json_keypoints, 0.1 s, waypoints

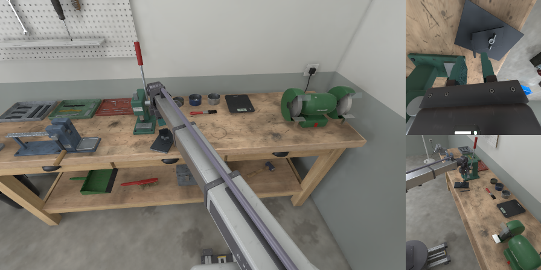R 805 337 110, 0 0 -100, -96 -27 0, 30. Base. Camera 38 165 710, 73 -4 -68, -6 -100 0
{"arm": {"points": [805.3, 337.1, 230.4, 829.2, 343.6, 110.4, 780.7, 330.0, 110.5]}, "base": [0.0, 0.0, 0.000]}

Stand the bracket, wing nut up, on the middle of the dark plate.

{"arm": {"points": [780.8, 325.9, 230.3, 817.0, 335.7, 110.2, 744.2, 316.0, 110.3]}, "base": [0.1, -0.1, 0.000]}
